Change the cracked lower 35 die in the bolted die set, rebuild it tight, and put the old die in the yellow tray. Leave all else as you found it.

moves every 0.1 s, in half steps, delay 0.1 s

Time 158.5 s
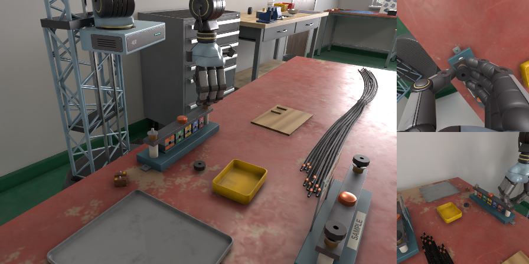C528 R505591483502600496530496405031t500473676i530516677m500526679r470519677e457422521

R500500500499604502500t500502499
R500500500499606502500
R500500500497606501500t500503499
R501500498497606501500t500504499m500500501e536506529
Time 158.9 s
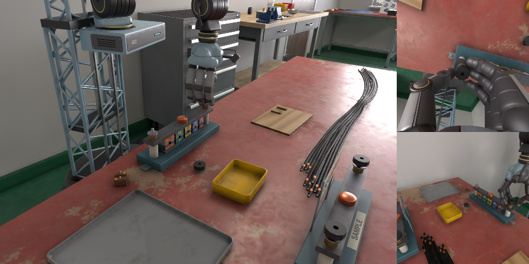C528 R505591483498600497453496412030t500472676i530516677m500525678r470519677e466423529

R501500496500608500500
R498500496500610500500t500505499m500499500
R497500498499612502500
R497500501499612502500i500501500m500500499r500501500
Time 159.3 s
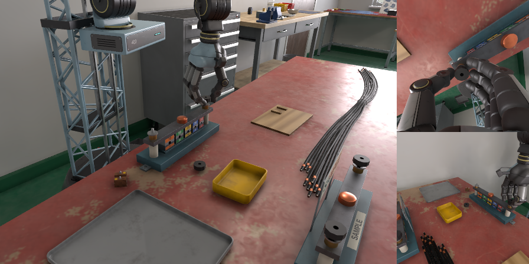C528 R505591483496600499403496475031t500471677i530516677m500525679r470519677e474424535

R497502498499612502500t500502498i500505500m500504500r500505500
R497502498499610502500t500498498i500513501m500507500r500511501e530512524
R496500499500544500500t500497498i500513501r500511501
R496496499500452500500t500497499i500510501
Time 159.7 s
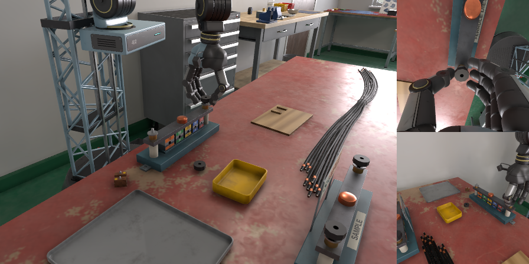C528 R505591483496600502417496556034t500470676i530521677m500528678r470523677e481427542

R497496501500400500500t500498499
R502498501500388500500t500498499r500502500
R502500501502388501500t500499500i500501500
R500502500502388501500t500499501i500501500
